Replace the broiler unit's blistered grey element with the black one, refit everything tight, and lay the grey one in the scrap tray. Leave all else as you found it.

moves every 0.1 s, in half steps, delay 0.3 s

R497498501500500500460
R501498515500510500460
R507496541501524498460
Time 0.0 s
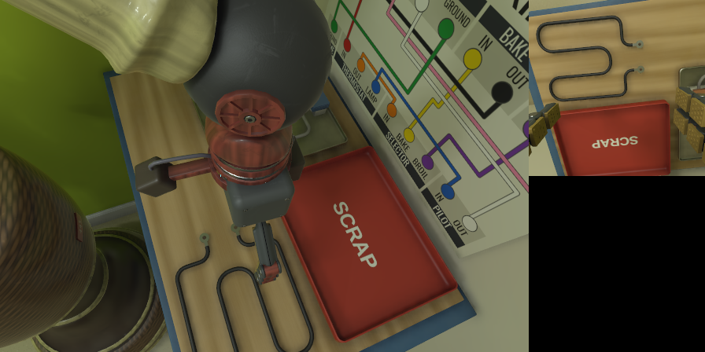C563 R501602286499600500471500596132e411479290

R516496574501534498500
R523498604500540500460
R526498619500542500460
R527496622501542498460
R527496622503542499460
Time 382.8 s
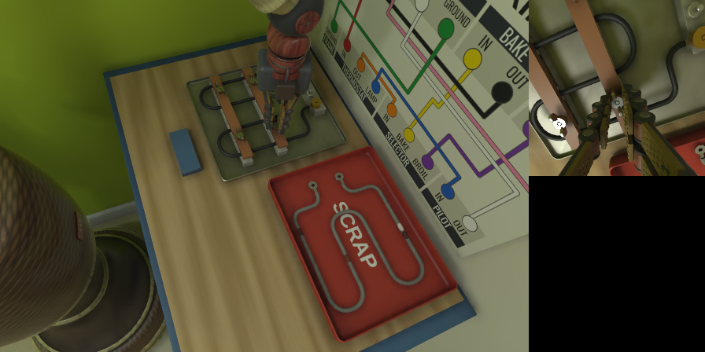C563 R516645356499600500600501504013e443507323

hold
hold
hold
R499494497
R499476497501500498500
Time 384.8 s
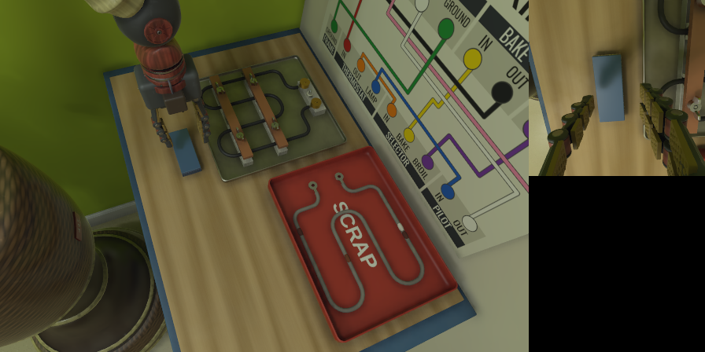C563 R468642343501600500594499535058e413488313

hold
hold
hold
R497510497
R492524497
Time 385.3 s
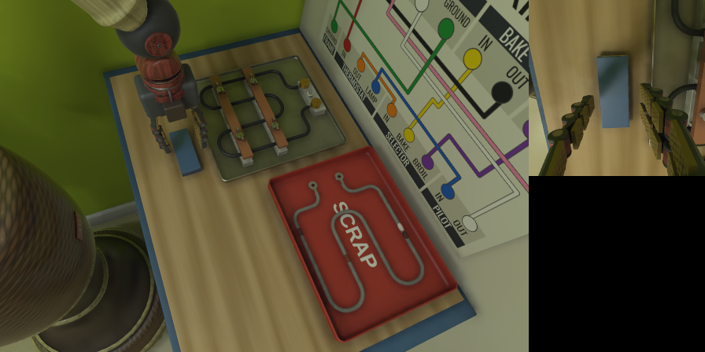C563 R468646343501600500593500537058e415490314

R492530497502500501500
R497526497502500501473
R499516496
R499508497
hold
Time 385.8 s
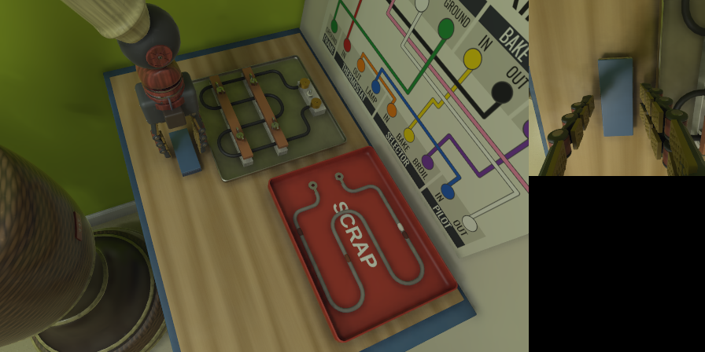C563 R467651343500600500593500537058e417492316

hold
hold
hold
hold
hold
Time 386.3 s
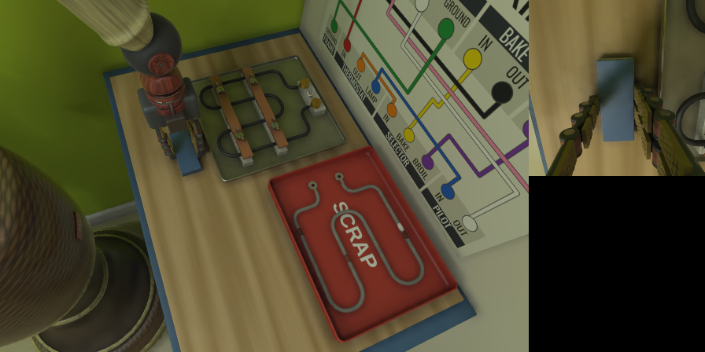C563 R467653343500600500593500537041e419494316

R499458497
R503424499
R525422509
R553448523
R590474540
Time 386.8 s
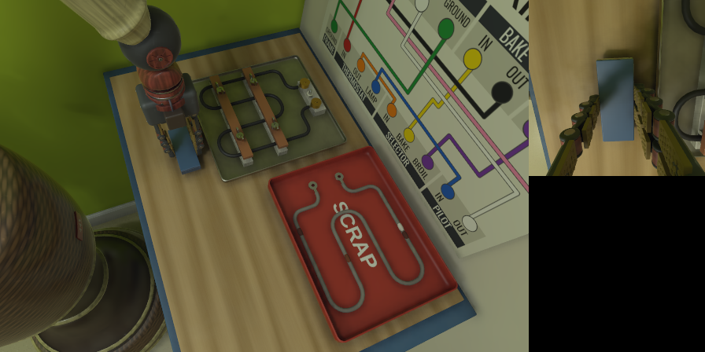C563 R467648343500600500593500537041e417493315

R614492551
R621498553
R617496552
R622490556
R626490557
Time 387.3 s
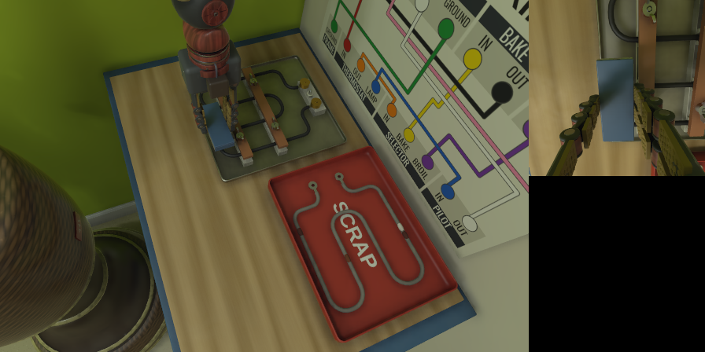C563 R488640352499600500593501537041e422493317

R624492557
R663488566
R508510494500498500500
hold
hold
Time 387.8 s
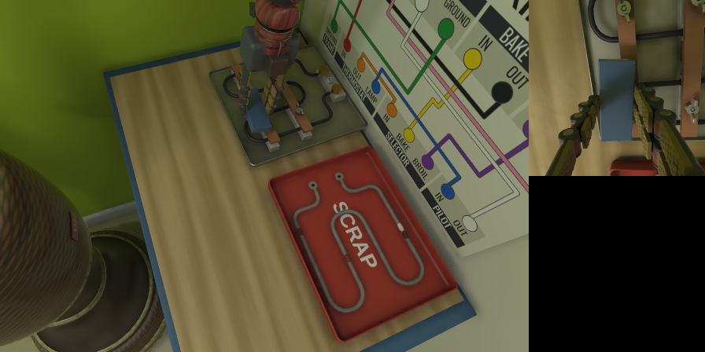C563 R505639363489599497594511533043e442507327

R510500497
hold
R510498497
R507496498
R505496498
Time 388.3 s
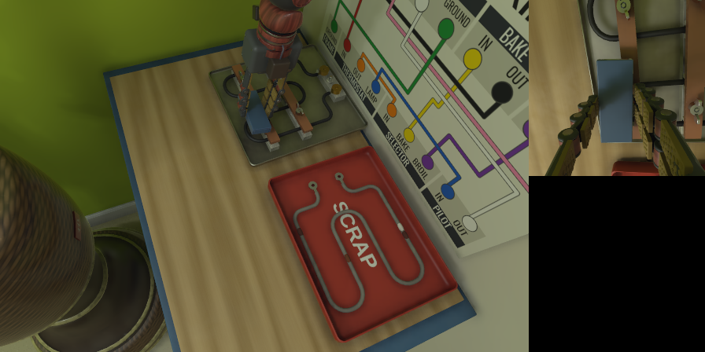C563 R505641362486599496594514532044e442507327

hold
R501494496
R501494498
R499494497
R497494497
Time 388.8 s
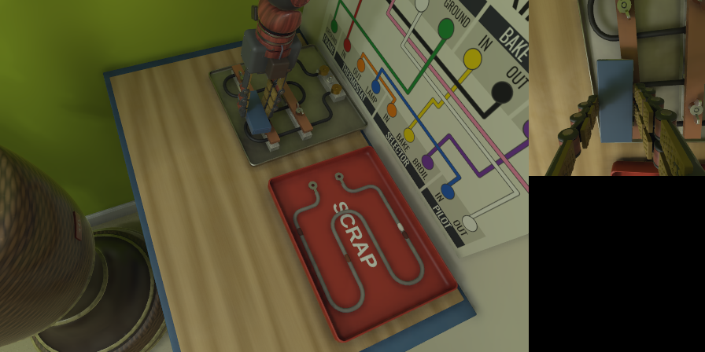C563 R505641362487599496593514533044e441507327

R495492496
hold
hold
hold
hold
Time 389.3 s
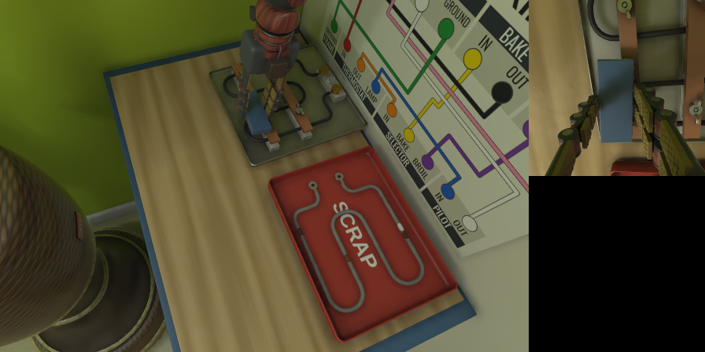C563 R505641362488599496593512533044e440506326

hold
hold
hold
hold
R496494499
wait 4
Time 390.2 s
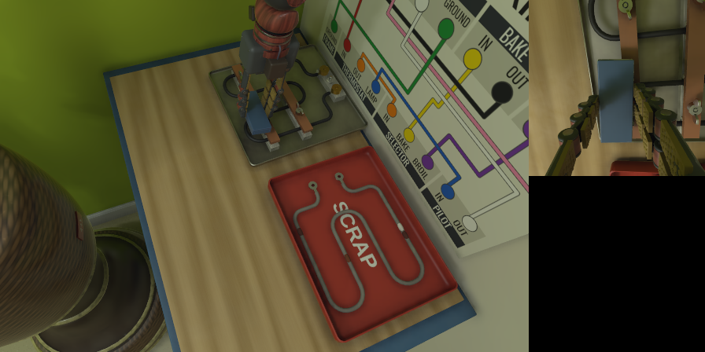C563 R505641362489599496593512534043e439505326

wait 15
R496492499
R496490499
R496488499
R496486499
R496482499
R496482499
R497486497
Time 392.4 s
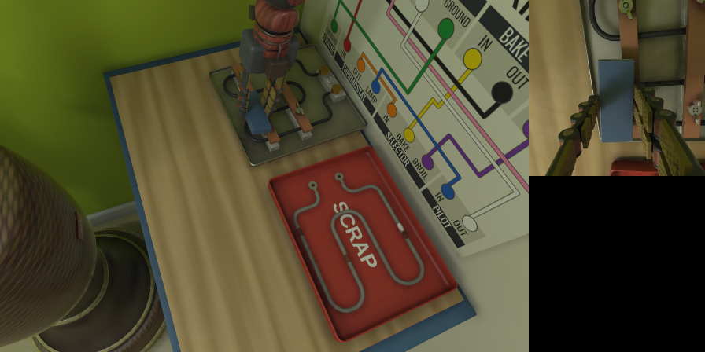C563 R505640362488599496593512534042e439505326

R499490496
R501488496
R499490497
hold
R497494497
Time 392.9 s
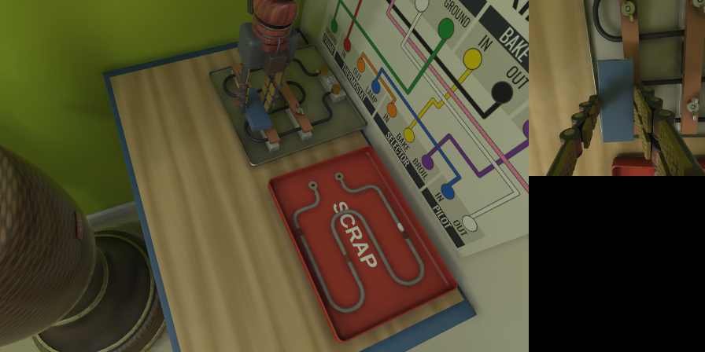C563 R504637362489599496593512534041e438504326

hold
hold
hold
hold
R496496499
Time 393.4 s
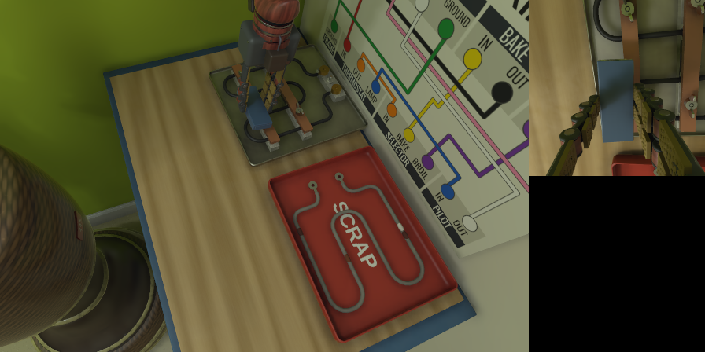C563 R505636362489599496593512534041e438503325

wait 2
R495496496
R476496485501500496500
R450494474503498492500
R424490463503498491500
R408492455503498492500
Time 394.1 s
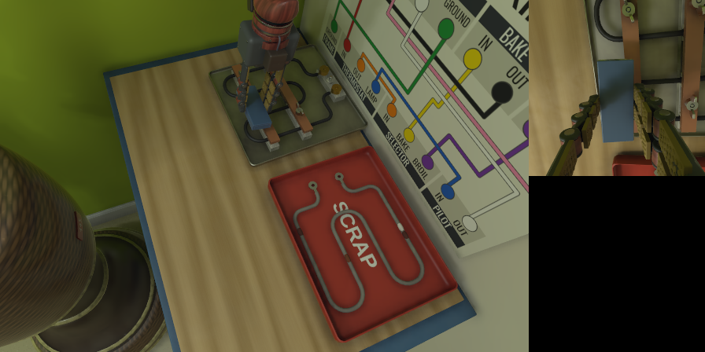C563 R504636362489599496593512534041e437503325

R404498453503498492500
R406506454502498494500
R408518455502498494500
R414530457502498494500
R433546468501498496500
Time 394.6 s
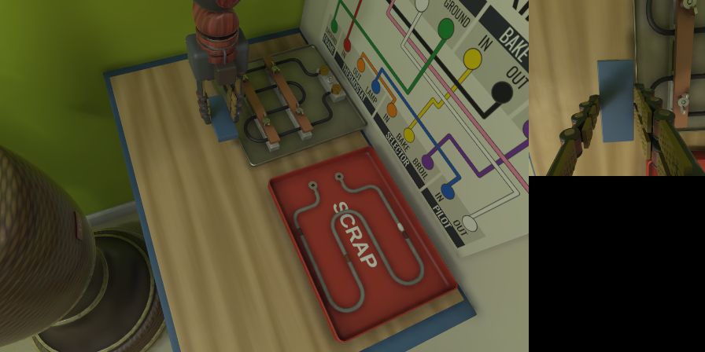C563 R484636353497600499593503536041e421492318

R459556479
R482550490
R493536495
R497520497
R497512497500500500515
